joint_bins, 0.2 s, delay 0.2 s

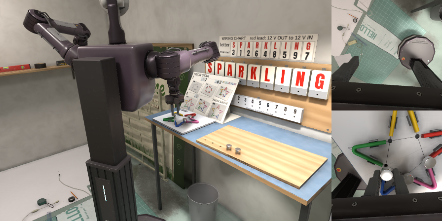R joints 96 23 -114 95 -69 3 -56, 467 -93 72, 0 0 -100, 61 -79 0, 25. L joints 17 135 -17 115 -73 40 107, 327 462 332, 0 0 -100, 0 -100 0, 110. Torso joints 799. Base. Camera -777 -601 571, 86 40 -33, 40 -91 -5

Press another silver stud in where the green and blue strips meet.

124 127 126 127 131 125 128 0 128 128 128 128 128 128 128 255 128 128 128 128
